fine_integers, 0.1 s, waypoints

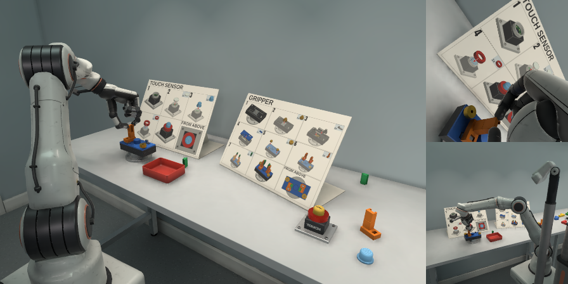R 610 329 125, -2 -39 -92, 99 -14 4, 6, tips 26 46 154, 26 83 157, 9 64 89, -14 61 79, -31 59 72. Base. Camera -219 -544 521, 80 47 -37, 50 -86 -1
60969,32852,12520,21378,18489,-3885,637,2556,4628,15444,2623,8350,15656,885,6440,8883,-1408,6128,7946,-3087,5914,7199,0,0,0

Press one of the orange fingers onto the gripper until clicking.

61000,32852,12291,21367,18448,-3790,0,2742,6115,14807,2757,6929,14898,886,6443,8875,-1428,6167,7911,-3029,5910,7203,4,41,-2
